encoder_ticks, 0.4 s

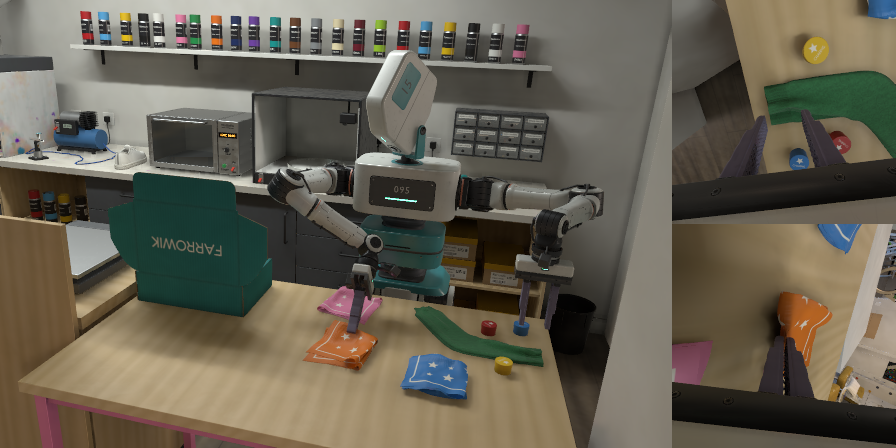R joints 100 15 -124 118 -147 78 32, 517 -51 28, 77 1 -64, 64 0 77, 3. L joints 111 68 -107 96 -82 91 27, 455 403 103, 0 0 -100, 1 -100 0, 49. Torso joints 327. Base. Camera 1767 224 747, -92 -24 -32, -27 96 4
3189,2218,636,3391,377,2930,2414,3,3307,2821,827,3140,1111,3083,2359,49,327,0,0,2048

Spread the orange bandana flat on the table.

3177,2211,629,3400,361,2950,2430,0,3307,2821,827,3140,1111,3083,2359,49,327,0,0,2048
